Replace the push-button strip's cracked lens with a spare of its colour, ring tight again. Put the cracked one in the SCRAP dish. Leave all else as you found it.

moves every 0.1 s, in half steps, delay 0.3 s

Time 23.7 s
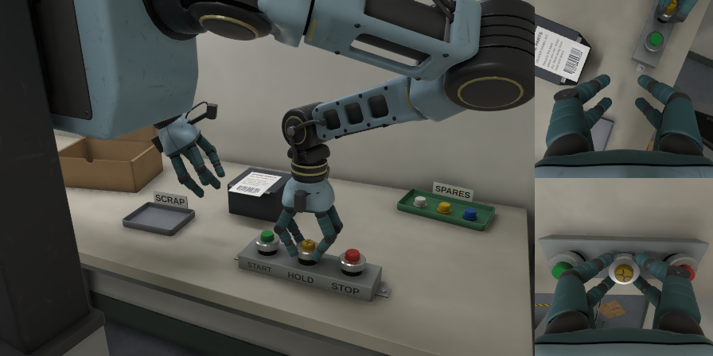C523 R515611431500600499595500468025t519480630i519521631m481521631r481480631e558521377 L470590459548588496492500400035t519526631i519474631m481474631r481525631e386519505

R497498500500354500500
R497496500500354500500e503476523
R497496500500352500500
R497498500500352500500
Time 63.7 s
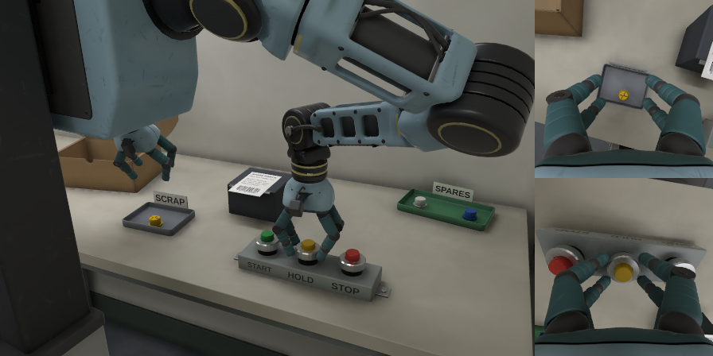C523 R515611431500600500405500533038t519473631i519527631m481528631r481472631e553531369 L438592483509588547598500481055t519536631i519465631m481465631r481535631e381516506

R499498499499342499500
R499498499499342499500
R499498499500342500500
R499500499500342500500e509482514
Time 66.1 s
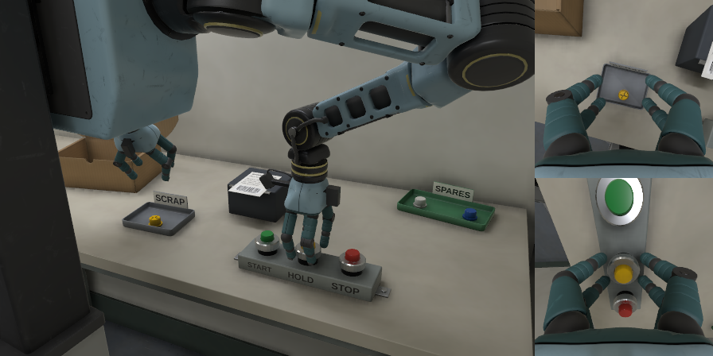C523 R515611431500600500547500588042t519471631i519529631m481529631r481471631e559517381 L438592483509588547598500481055t519536631i519465631m481465631r481535631e381516506

R499500499500624500500t500511500i500488500m500488500r500512500
R499500499500638500500t500511500i500489500m500489500r500499500
R499500499500644500500t500504498i500493497m500492497r500508497e496516487
R499502499500646500500t500509496i500484493m500482492r500518493
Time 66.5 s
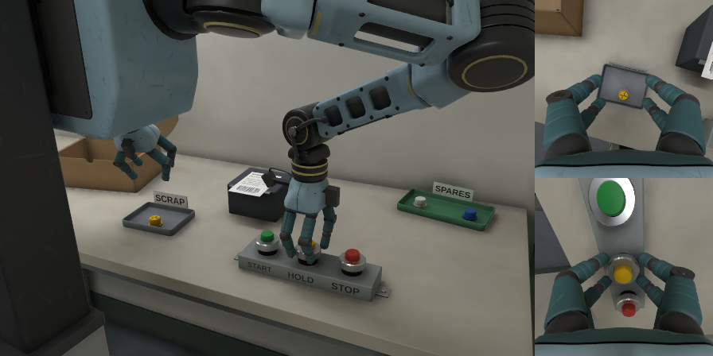C523 R515611431500600500560500580032t519476631i519524631m481524631r481476631e559517381 L438592483509588547598500481055t519536631i519465631m481465631r481535631e381516506

R497502500500646500500t499515493i500476489m500475488r500526489
R497500500500646500500i500477490m500476489r500525490
R497500500500646500500m500477490
R497498500501646499500
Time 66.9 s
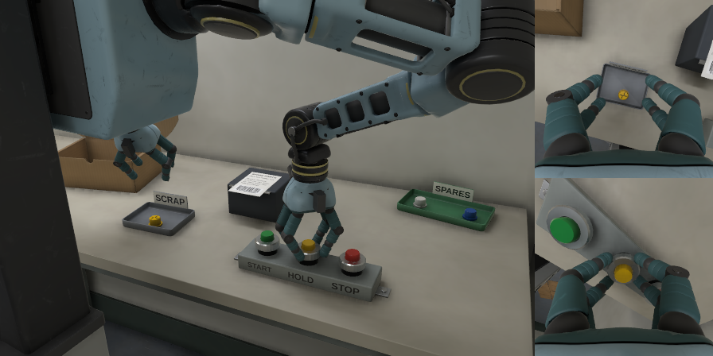C523 R516611431500600500598500519026t519479631i519521631m481521632r481478631e558520378 L438592483509588547598500481055t519536631i519465631m481465631r481535631e381516506

R499498501501646499500r500523491e496512490
R499498501500646500500
R499498501500646500500
R499498501501646501500
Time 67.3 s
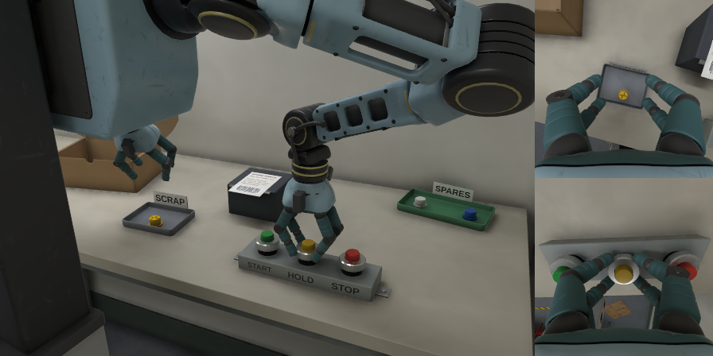C523 R516611431500600500583500445024t519480630i519520631m481521631r481479631e557523376 L438592483509588547598500481055t519536631i519465631m481465631r481535631e381516506

R499498501501646499500
R499498501501646499500
R499498501501646499500e494514492
R499498501500646500500
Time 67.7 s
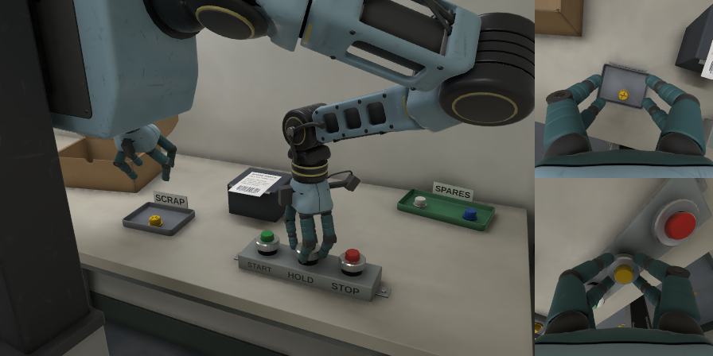C523 R515611431500600500521500402024t519480630i519520631m481521631r481479630e556525374 L438592483509588547598500481055t519536631i519465631m481465631r481535631e381516506

R499498501500646500500
R499498501500646500500
R499498501501646499500
R499498501501646499500e493514490
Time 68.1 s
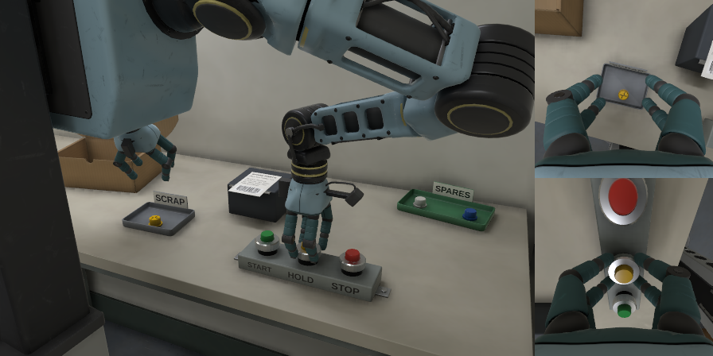C523 R515611431500600500447500415025t519480630i519521631m481521631r481479630e555528372 L438592483509588547598500481055t519536631i519465631m481465631r481535631e381516506

R499498501501646499500
R499498501500646500500t500510497i500482493m500481493r500517494
R499498501500646500500t500503499i500494498m500494498r500506498
R500498500500632500500t500499500i500501500m500501500r500499500
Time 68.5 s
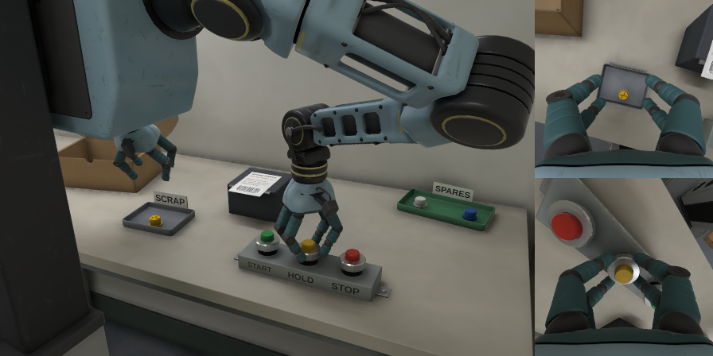C523 R515611431500600500403500476025t519480630i519521631m481521631r481479630e554530370 L438592483509588547598500481055t519536631i519465631m481465631r481535631e381516506

R500500500501558499500t500497500i500503500m500503500r500497500e499504499
R500500500501470499500t500496500i500505500m500505500r500496500
R500500500501398499500t499494500i500507500m500507500r500494500
R499498499500362500500t499493500i500506500
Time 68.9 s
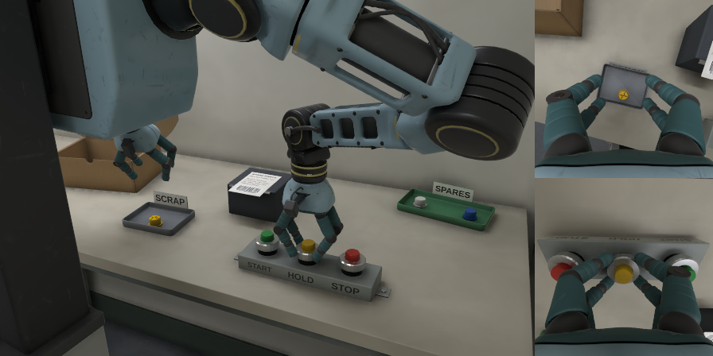C523 R515611431500600499413500549027t519478630i519522631m481522631r481478631e553533369 L438592483509588547598500481055t519536631i519465631m481465631r481535631e381516506

R499498499500348500500t499497501i500503500m500503500
R499498499500344500500
R499498499500342500500e510480516
R499498499499342499500
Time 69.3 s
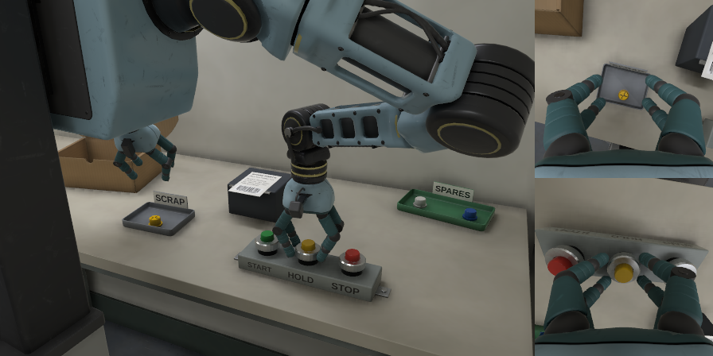C523 R516611431500600500405500533038t519473630i519527631m481527631r481473631e553532369 L438592483509588547598500481055t519536631i519465631m481465631r481535631e381516506

R499498499499342499500
R499500499499342499500
R499500499500342500500
R497500497500342500500e509482514
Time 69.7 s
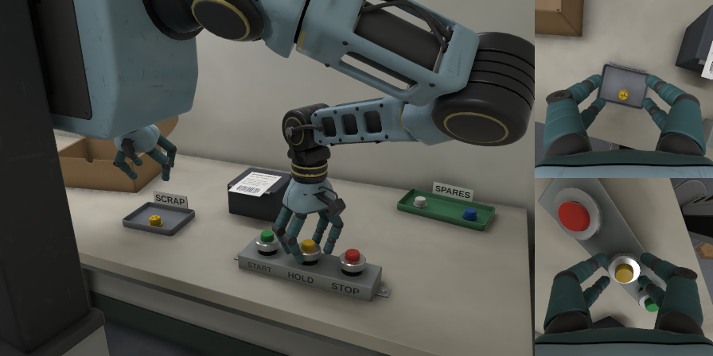C523 R516611431500600500417500444042t518471631i519529631m481529631r481471631e555529371 L438592483509588547598500481055t519536631i519465631m481465631r481535631e381516506

R499498499500342500500
R499498499500342500500
R499498499500342500500
R499498499500342500500
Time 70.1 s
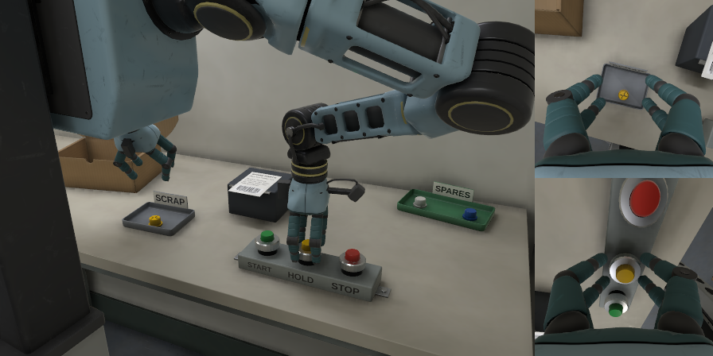C523 R515611431500600500486500401042t518471631i519529631m481529631r481471631e556527373 L438592483509588547598500481055t519536631i519465631m481465631r481535631e381516506

R499500499500342500500e506482517
R499500499500342500500
R499500499500342500500
R499498499500342500500
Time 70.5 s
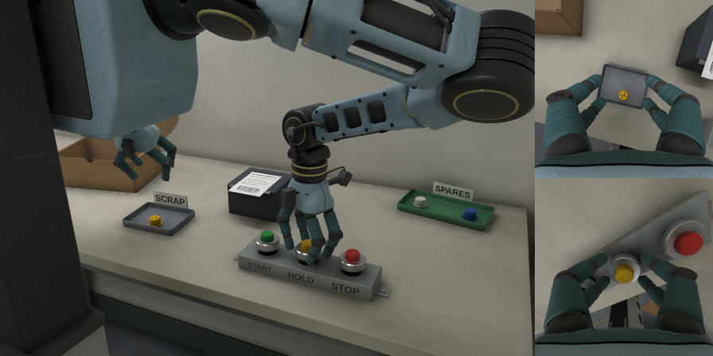C523 R515611431500600500564500423042t518471631i519529631m481529631r481471631e557524375 L438592483509588547598500481055t519536631i519465631m481465631r481535631e381516506

R499498499500342500500e506478520
R500498497500342500500
R500498500500342500500
R499500499500350500500
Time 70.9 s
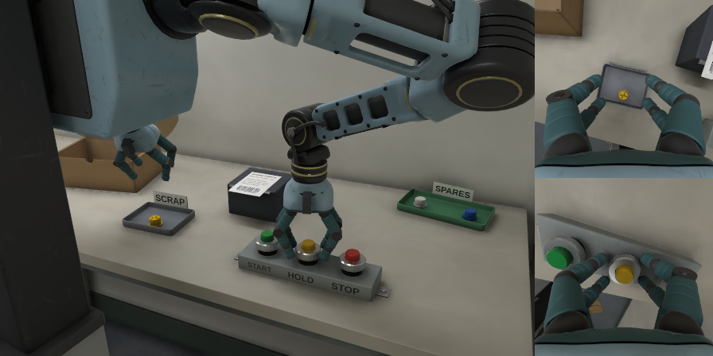C523 R515611431500600500599500485042t518471631i519529631m481529631r481471631e558521378 L438592483509588547598500481055t519536631i519465631m481465631r481535631e381516506

R499500499500388500500
R499500499500432500500
hold
hold
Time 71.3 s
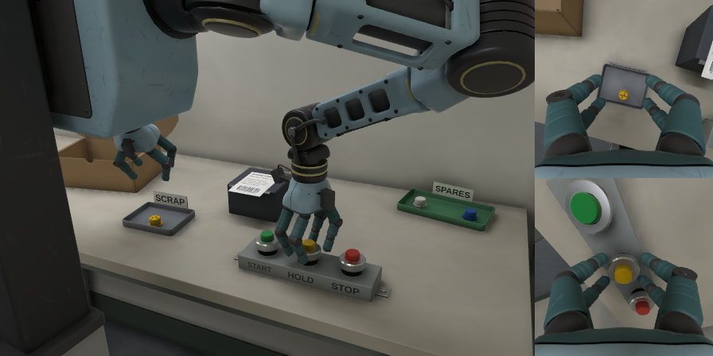C523 R515611431500600500571500571042t518471631i519529631m481529631r481471631e558518380 L438592483509588547598500481055t519536631i519465631m481465631r481535631e381516506

hold
hold
R499498499500546500500t500506500i500494500m500494500r500505500
R499498499500592500500t500513500i500488500m500488500r500511500e499508493
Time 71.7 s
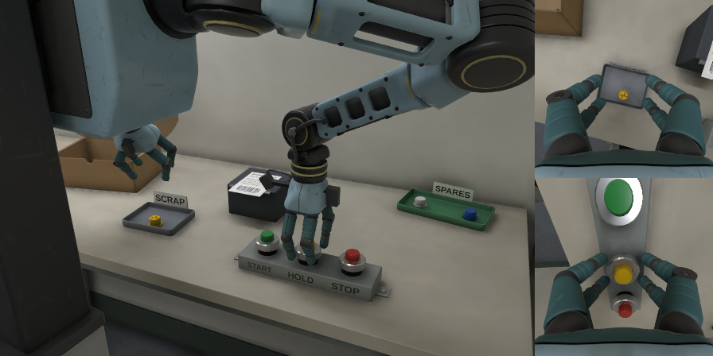C523 R515611431500600500547500588042t518471631i519529631m481529631r481471631e559517381 L438592483509588547598500481055t519536631i519465631m481465631r481535631e381516506

R499500499500630500500t500513500i500488500m500488500r500511500
R500500500501646499500t500503500i500489500m500489500r500511500
R500500500501652499500t500506497i500493498m500491497r500507498
R500502500500654500500t500513494i500484493m500482492r500516493
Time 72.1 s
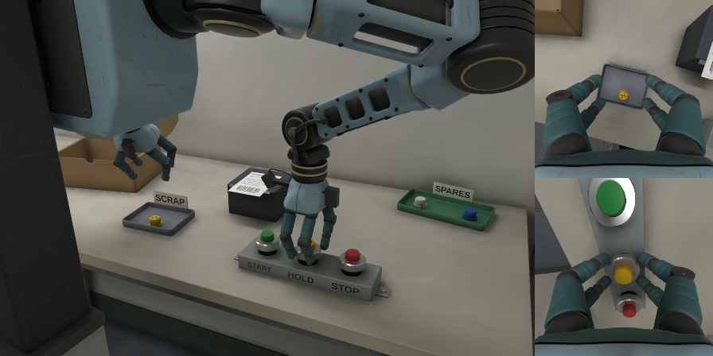C523 R515611431500600499561501579031t518477632i519524631m481524631r481475631e559518381 L438592483509588547598500481055t519536631i519465631m481465631r481535631e381516506

R499502499501656501500t500518492i500477489m500475488r500524489
R499500499501656501500e496516484
R499500499501656499500
R499498499500656500500t499515495
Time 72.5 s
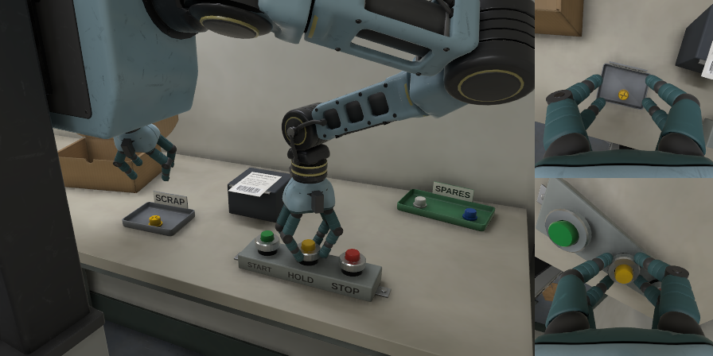C523 R515611431500600499599500513025t519479631i519521631m481522632r481478631e558521378 L438592483509588547598500481055t519536631i519465631m481465631r481535631e381516506

R499498499500656500500
R499498499500656500500
R497498500500654500500e494514489
R497498500501654499500
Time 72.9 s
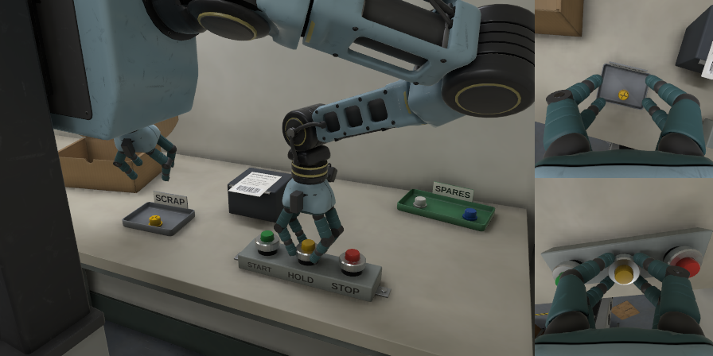C523 R516611431500600500577500437023t519481630i519520631m481521631r481479631e557523376 L438592483509588547598500481055t519536631i519465631m481465631r481535631e381516506

R497498500501654499500
R497498500501652499500
R497498500500632500500
R499498501500608500500
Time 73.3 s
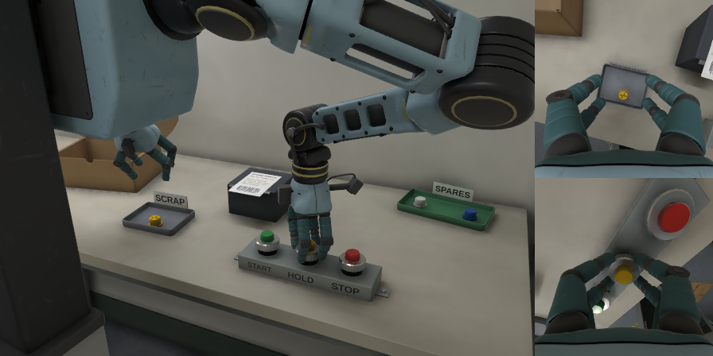C523 R516611431500600500506500400023t519481630i519520631m481521631r481479630e556526374 L438592483509588547598500481055t519536631i519465631m481465631r481535631e381516506

R499498501500588500500
R499498501501578499500e497506497
R499498501501576499500
R499498501501574499500
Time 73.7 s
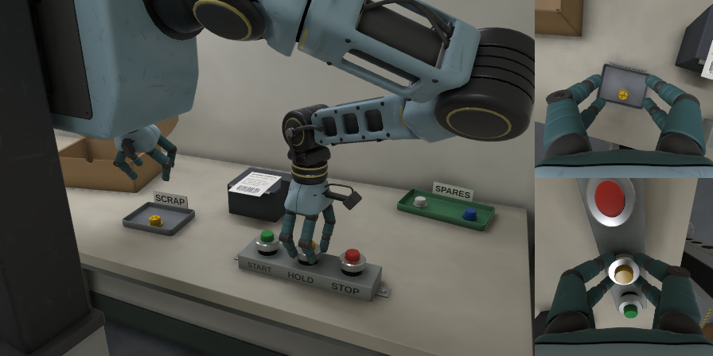C523 R516611431500600500438500421023t519481630i519520631m481521631r481479630e555528372 L438592483509588547598500481055t519536631i519465631m481465631r481535631e381516506

R499498501501574501500
R499498501501574501500
R499498501500574500500
R499498501500572500500
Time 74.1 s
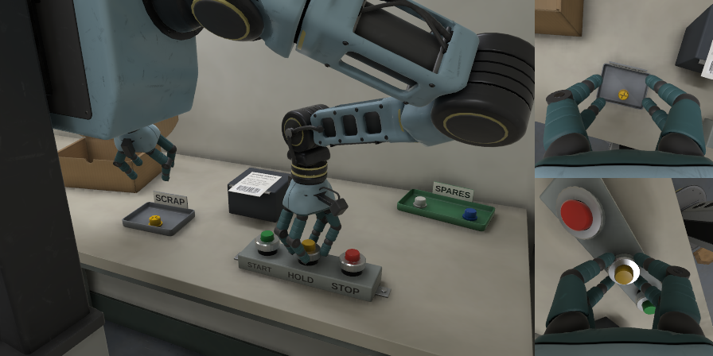C523 R516611431500600500412500453023t519481630i519520631m481521631r481479630e554530371 L438592483509588547598500481055t519536631i519465631m481465631r481535631e381516506

R499500499500500500500
hold
hold
hold
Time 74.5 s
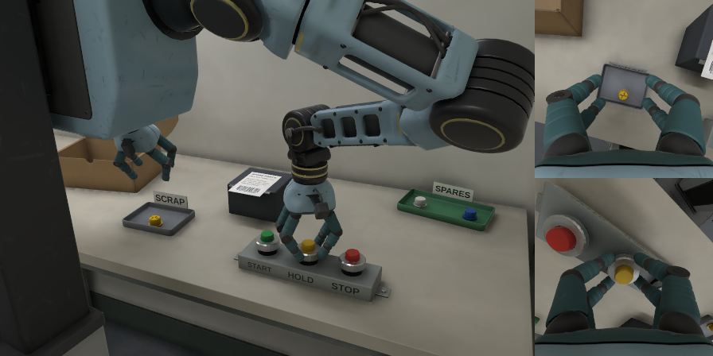C523 R515611430500600500401500489023t519481630i519520631m481522631r481479630e554531370 L438592483509588547598500481055t519536631i519465631m481465631r481535631e381516506

hold
Rt499512496i501478491m501477491r501521492
Rt499506498i501489496m501489496r501511496
Rt500499500i500501500m500501500r500499500
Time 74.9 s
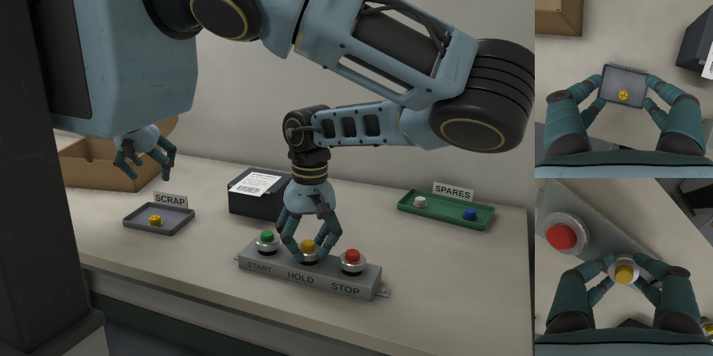C523 R515611430500600500402500481023t520481630i519520631m481521631r481479630e554531369 L438592483509588547598500481055t519536631i519465631m481465631r481535631e381516506

Rt500498500i500502500m500502500r500498500
Rt500496500i500504500m500504500r500496500
Rt499491500i500507500m500507500r500493500
Rt499490500i500508500m500508500r500492500
R497498500t499494500i500505500m500505500r500496500
Ri500502500m500501500
hold
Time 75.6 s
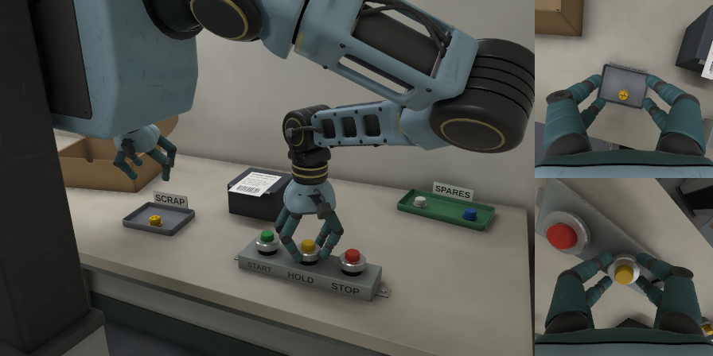C523 R516611431500600500402500480033t520476631i519525631m481526631r481474631e554531369 L438592483509588547598500481055t519536631i519465631m481465631r481535631e381516506

R499498499
R499474499
R499438499t500498500i500502500m500502500r500498500
R499400499t500486500i500514500m500514500r500486500
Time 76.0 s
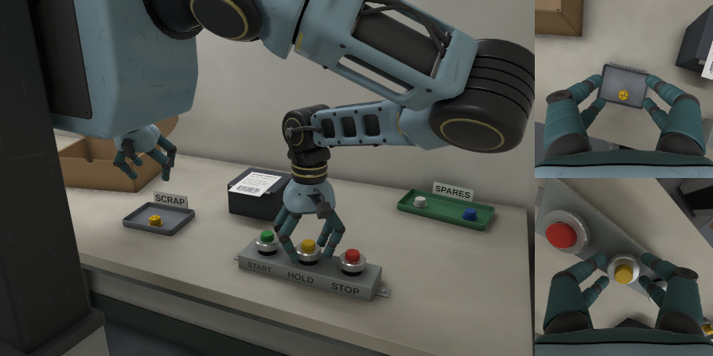C523 R515611431500600500402500480044t519470631i519530631m481530631r481470631e554531370 L438592483509588547598500481055t519536631i519465631m481465631r481535631e381516506

R499378499t500482500i500518500m500518500r500482500
R500370497t500486500r500485500
R500372497r500492500
R497396497499500499500
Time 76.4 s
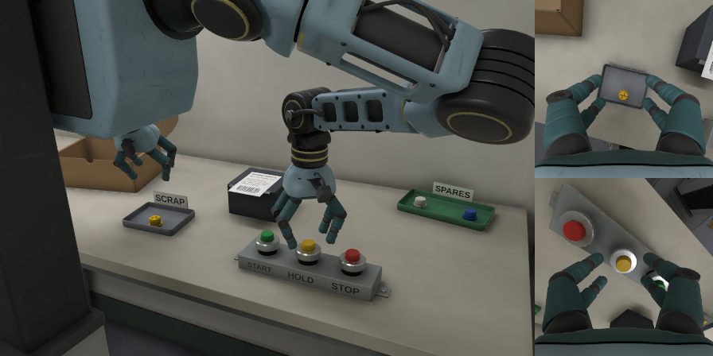C523 R515602431500600500402500480058t519462631i519536631m481536631r481463631e555528369 L438592483509588547598500481055t519536631i519465631m481465631r481535631e381516506

R499434499
hold
R499488499
hold
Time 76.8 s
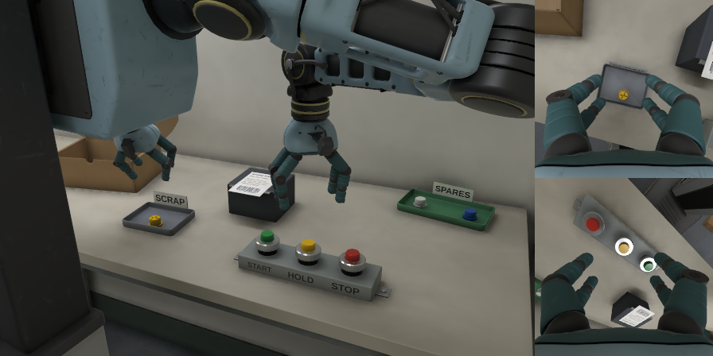C523 R515584431500600500402500480079t519452631i519547631m481547631r481453631e557522367 L438592483509588547598500481055t519536631i519465631m481465631r481535631e381516506

hold
hold
hold
hold
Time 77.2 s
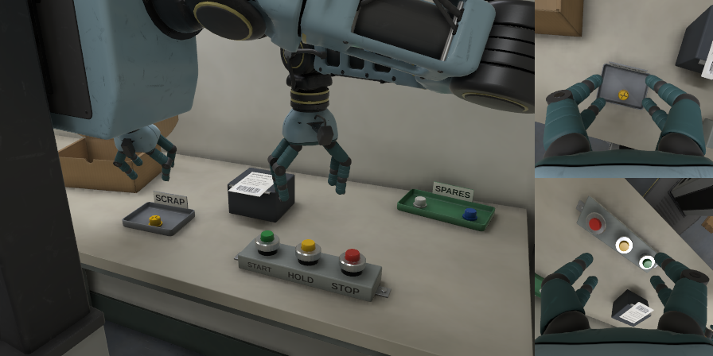C523 R515581431500600500402500480079t519452631i519548631m481548631r481452631e557521367 L438592483509588547598500481055t519536631i519465631m481465631r481535631e381516506

hold
hold
hold
hold
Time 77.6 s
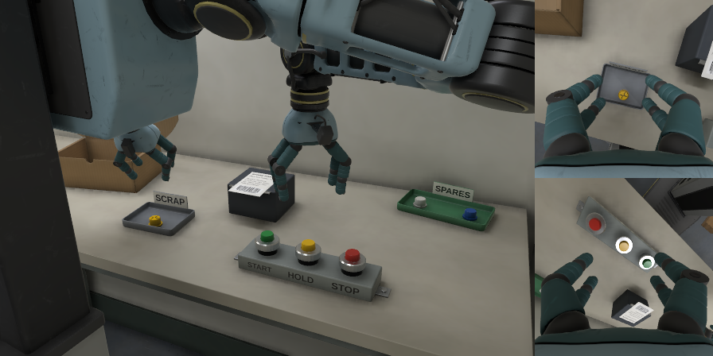C523 R515581431500600500402500480079t519452631i519548631m481548631r481452631e557521367 L438592483509588547598500481055t519536631i519465631m481465631r481535631e381516506

hold
hold
hold
hold
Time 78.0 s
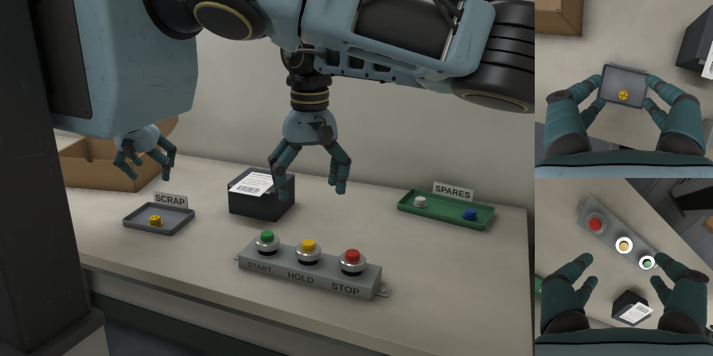C523 R515581431500600500402500480079t519452631i519548631m481548631r481452631e557521367 L438592483509588547598500481055t519536631i519465631m481465631r481535631e381516506

done
